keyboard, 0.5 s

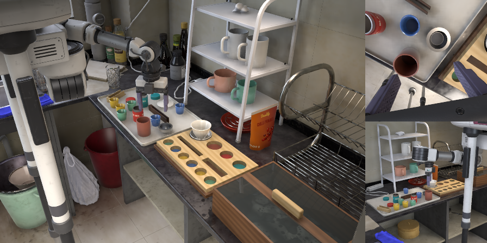R -119 651 1205, 0 100 0, 98 0 -20, 89. Base. Camera 784, 0 51 86, 100 1 0

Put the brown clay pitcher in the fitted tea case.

> a37 f33 w8 q1
